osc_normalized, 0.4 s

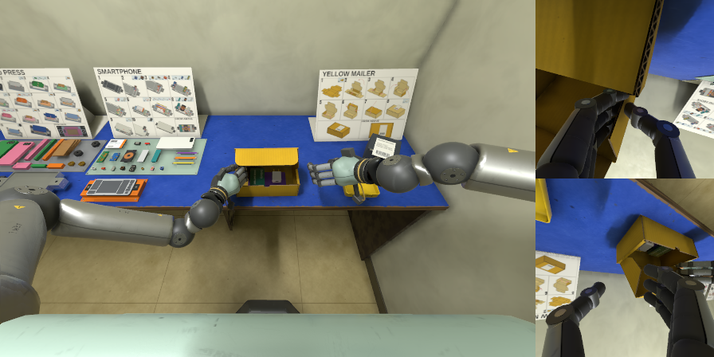R 532 -172 180, 65 39 -65, -53 85 -2, 55, tips 0 -38 145, 23 35 147, 0 35 147, -23 36 147. L 598 105 107, 93 -27 -25, 24 96 -15, 0, tips 0 7 144, 23 -3 145, 0 -8 146, -23 -7 147. Base. Head 0 52. Camera 129 -1 641, 61 0 -79, 0 -100 0

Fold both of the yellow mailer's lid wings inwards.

[0.089, 0.141, 0.192, -0.441, 0.220, 0.424, 0.11, 0.000, 0.000, 0.000, 0.000, 0.000, 0.000, 0.000, 0.000, 0.000, 0.000, 0.000, 0.000, 0.002, 0.002, -0.001, 0.000, 0.000, 0.000, 1.00, 0.000, 0.000, 0.000, 0.000, 0.000, 0.000, 0.000, 0.000, 0.000, 0.000, 0.000, 0.000, 0.000, 0.000, 0.000, 0.000, 0.000]
